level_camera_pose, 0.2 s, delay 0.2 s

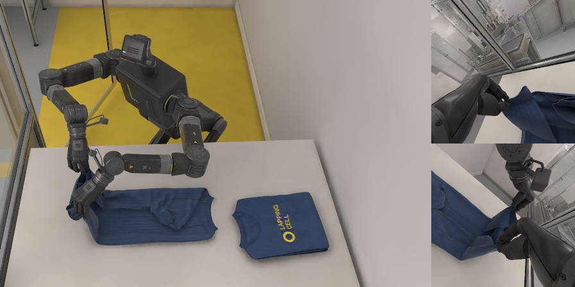R -391 1466 1089, 1 100 -8, 15 -8 -99, 0, tips 15 42 124, 23 51 126, 6 50 125, -13 47 122, -28 49 109. L -374 1465 909, -17 97 -16, 72 23 66, 0, tips 14 -39 125, 21 -54 127, 1 -53 127, -13 -47 122, -28 -49 109. Base. Camera 2465, 6 76 65, 100 -8 0
R402866522501600492515492401000t500500500i500500500m500500500r500500500l500500500 L407866477483597484572523566000t500500500i500500500m500500500r500500500l500500500 B500500500

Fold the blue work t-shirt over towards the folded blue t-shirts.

R417856523502599490519490402000t505534483i497481491m499491495 L421856478477595480572530562000t505461480i498523490m504512494l500499500
